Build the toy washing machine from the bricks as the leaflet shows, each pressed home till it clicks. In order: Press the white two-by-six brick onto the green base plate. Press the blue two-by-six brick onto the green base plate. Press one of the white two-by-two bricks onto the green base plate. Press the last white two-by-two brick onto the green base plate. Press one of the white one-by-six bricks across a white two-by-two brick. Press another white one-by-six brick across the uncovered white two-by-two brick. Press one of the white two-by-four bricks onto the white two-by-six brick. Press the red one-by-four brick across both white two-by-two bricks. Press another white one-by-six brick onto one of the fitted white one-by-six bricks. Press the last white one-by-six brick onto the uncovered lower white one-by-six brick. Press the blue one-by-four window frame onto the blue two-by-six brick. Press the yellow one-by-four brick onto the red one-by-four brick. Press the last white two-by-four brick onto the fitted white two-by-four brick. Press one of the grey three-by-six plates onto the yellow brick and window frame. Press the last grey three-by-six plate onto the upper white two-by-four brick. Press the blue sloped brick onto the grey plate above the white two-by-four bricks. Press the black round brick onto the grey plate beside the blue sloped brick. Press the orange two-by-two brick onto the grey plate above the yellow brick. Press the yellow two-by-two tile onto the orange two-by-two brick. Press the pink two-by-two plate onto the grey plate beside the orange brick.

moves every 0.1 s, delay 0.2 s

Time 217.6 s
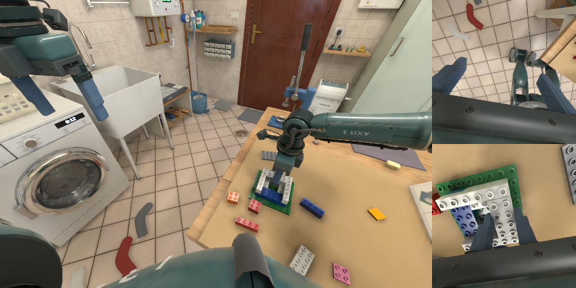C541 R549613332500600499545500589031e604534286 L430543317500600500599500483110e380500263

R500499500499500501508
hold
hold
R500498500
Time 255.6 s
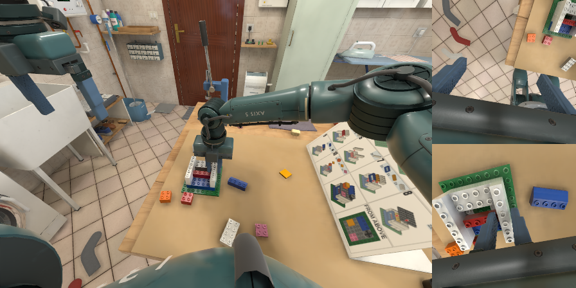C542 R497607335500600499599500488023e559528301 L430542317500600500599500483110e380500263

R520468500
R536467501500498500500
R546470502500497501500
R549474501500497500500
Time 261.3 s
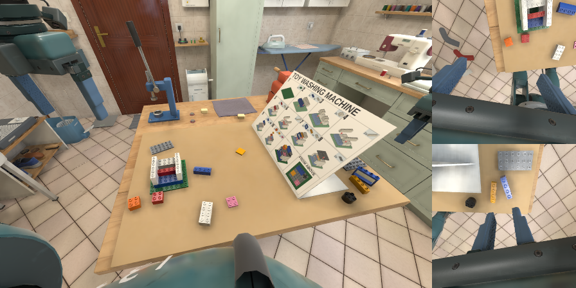C542 R629576336500600499589500545027e623525261 L430542317500600500599500483110e380500263

R502551500500494500500e501514503
R501544500500495500500
R500533500500496500500
R500518500
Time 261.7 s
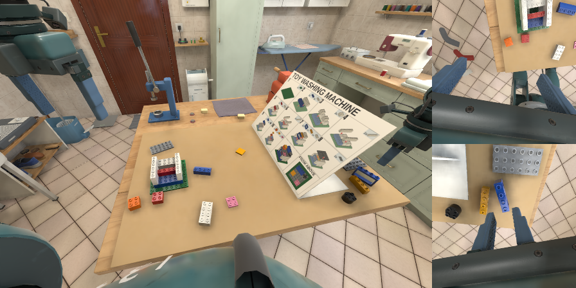C542 R631598335500600500585500553027e624533261 L430542317500600500599500483110e380500262

hold
hold
hold
R497501502
R495504503
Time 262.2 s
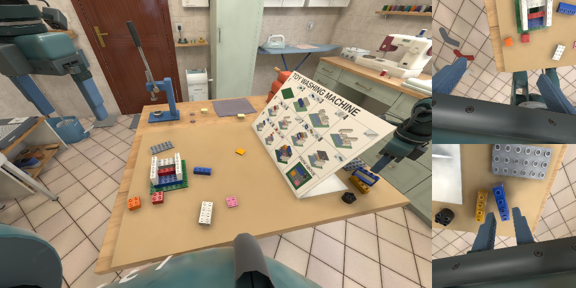C542 R631605335500600500584500555027e624536262 L430542317500600500599500483110e380500263

R496508503
R499511501
R500514500
R500515500
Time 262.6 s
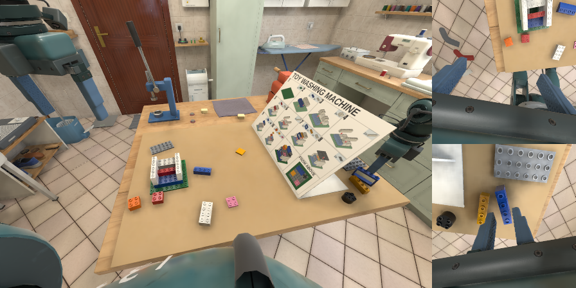C542 R629606336500600500584500555027e624536263 L430542317500600500599500483110e380500263

R500514500
R500512500
R500508500
R500505500
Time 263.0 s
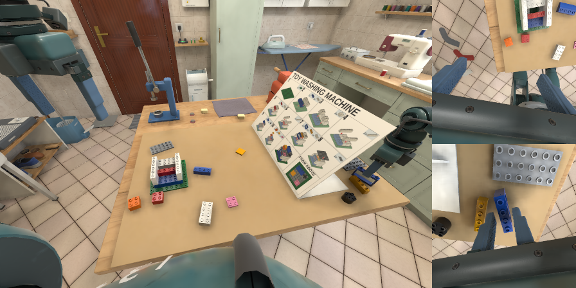C542 R629612336500600500584500555027e623539263 L430542317500600500599500483110e380500263

hold
hold
hold
R500500500500500500474
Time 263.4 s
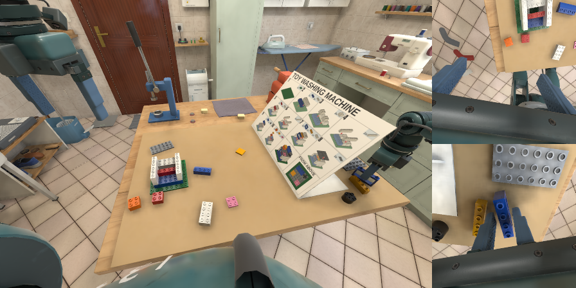C542 R629615336500600500584500555027e623540264 L430542317500600500599500483110e380500263

hold
hold
hold
hold
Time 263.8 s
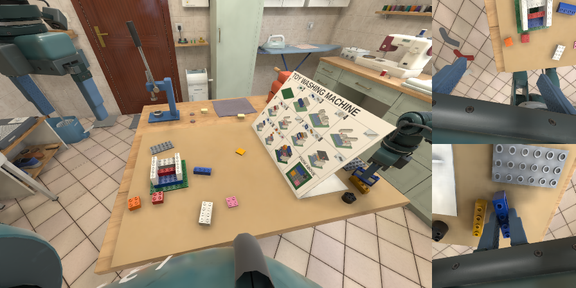C542 R629615336500600500584500555015e623540264 L430542317500600500599500483110e380500263

hold
R500493500
R500480500
R499465498
R497453495
R495447492
